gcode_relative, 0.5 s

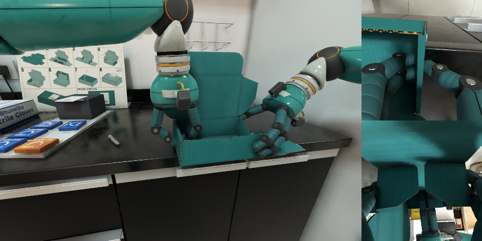R 508 -179 28, -7 73 -68, -100 -9 0, 106, tips 0 -62 146, 12 62 147, -12 62 147. L 486 -14 26, 8 -4 -100, -11 99 -5, 0, tips 0 9 142, 12 -8 143, -12 -8 144. Base. Head -3 20. Camera 199 -5 181, 94 -5 -34, -6 -100 0

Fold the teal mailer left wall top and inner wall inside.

T1 G91 G1 X0.0 Y0.0 Z0.0 A0.0 B0.0 C0.0 S91.9
T2 G91 G1 X1.2 Y-4.5 Z4.9 A1.1 B-0.3 C0.1 S3.2
T2 M100 (thumb) 0.0 21.0 9.8
T2 M100 (index) 0.0 -15.6 5.9
T2 M100 (middle) 0.0 -15.6 5.9
